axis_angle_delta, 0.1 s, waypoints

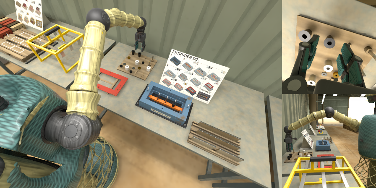R 974 -257 108, 0 0 -100, -22 -98 0, 53. Base. Camera -53 -472 863, 57 9 -82, 23 -97 5

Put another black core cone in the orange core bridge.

position: -0.2 -0.1 -1.6; rotation: 0.26 -0.96 0.13 0.1
base: 0.0 0.0 0.0
